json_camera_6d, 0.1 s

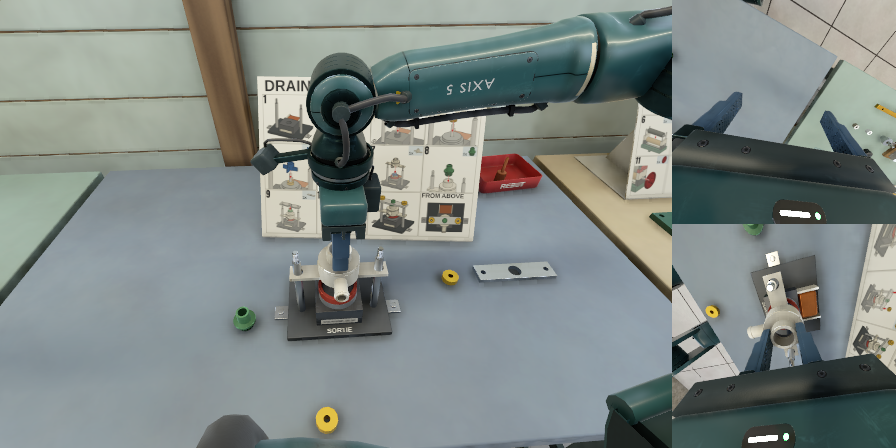R 4 36 445, 0 75 66, -7 -66 75, 33. L -436 66 301, 0 75 67, -96 18 -20, 110. Base. Head -16 42. Camera 1264, 0 -75 -67
{"right": {"position": [0.004, 0.036, 0.445], "rotation": [-0.998, 0.043, -0.054, -0.069, -0.663, 0.746], "gripper": 0.033}, "left": {"position": [-0.436, 0.066, 0.301], "rotation": [0.271, 0.642, -0.718, -0.962, 0.181, -0.202], "gripper": 0.110}, "base": [0.000, 0.000, 0.000], "head": [-0.274, 0.729]}

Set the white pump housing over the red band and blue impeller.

{"right": {"position": [0.004, 0.051, 0.458], "rotation": [-0.998, 0.043, -0.055, -0.070, -0.663, 0.746], "gripper": 0.000}, "left": {"position": [-0.436, 0.066, 0.301], "rotation": [0.271, 0.642, -0.717, -0.962, 0.181, -0.202], "gripper": 0.110}, "base": [0.000, 0.000, 0.000], "head": [-0.274, 0.729]}
